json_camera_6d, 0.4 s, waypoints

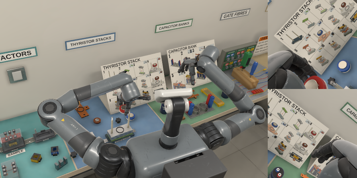R 285 -67 1416, -7 78 62, -39 -59 70, 96, tips 17 -13 122, 29 106 123, 6 107 125, -18 107 121. L -47 99 1353, -13 78 62, 23 63 -74, 46, tips 16 -14 124, 26 -77 125, 6 -76 125, -13 -42 57. Base. Camera 1126, 7 -78 -62
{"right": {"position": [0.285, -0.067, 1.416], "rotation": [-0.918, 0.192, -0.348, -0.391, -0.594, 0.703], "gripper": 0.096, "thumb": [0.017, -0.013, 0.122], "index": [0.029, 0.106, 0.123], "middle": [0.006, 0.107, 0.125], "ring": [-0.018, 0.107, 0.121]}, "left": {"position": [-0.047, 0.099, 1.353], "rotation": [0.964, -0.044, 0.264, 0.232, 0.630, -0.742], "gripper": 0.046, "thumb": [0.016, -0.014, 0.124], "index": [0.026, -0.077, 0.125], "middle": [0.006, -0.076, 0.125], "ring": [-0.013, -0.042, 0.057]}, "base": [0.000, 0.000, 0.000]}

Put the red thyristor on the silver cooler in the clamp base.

{"right": {"position": [0.285, -0.067, 1.416], "rotation": [-0.918, 0.192, -0.347, -0.390, -0.594, 0.703], "gripper": 0.096, "thumb": [0.017, -0.013, 0.122], "index": [0.029, 0.106, 0.124], "middle": [0.006, 0.107, 0.125], "ring": [-0.018, 0.107, 0.121]}, "left": {"position": [-0.061, 0.168, 1.388], "rotation": [0.893, -0.167, 0.418, 0.430, 0.589, -0.685], "gripper": 0.032, "thumb": [0.018, -0.035, 0.121], "index": [0.025, -0.065, 0.123], "middle": [0.006, -0.066, 0.122], "ring": [-0.013, -0.041, 0.057]}, "base": [0.000, 0.000, 0.000]}
